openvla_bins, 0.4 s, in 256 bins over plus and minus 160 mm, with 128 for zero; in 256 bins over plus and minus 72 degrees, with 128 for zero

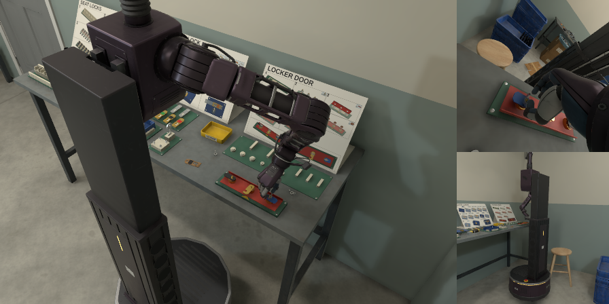R 140 147 1239, -1 73 69, -74 46 -49, 6, tips 14 26 90, 15 53 92, 6 37 62, -8 34 56, -18 33 50. Base. Camera 1803, 0 -73 -68

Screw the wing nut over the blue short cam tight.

129 130 128 128 63 67 18 128 128 128 128 128 128 128 128 128 128 128 128 128 128 128 128 128 128
